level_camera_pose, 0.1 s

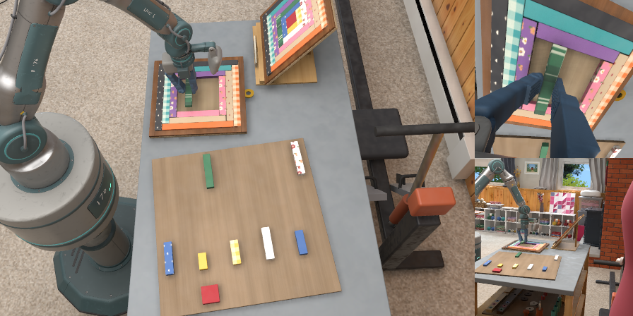R -183 1111 868, 7 100 0, 100 -7 3, 20. Base. Camera 1163, -3 88 48, 100 4 0
R454778467507600500600493503020 B500500500

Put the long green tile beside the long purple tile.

R454778467506600501600494504012
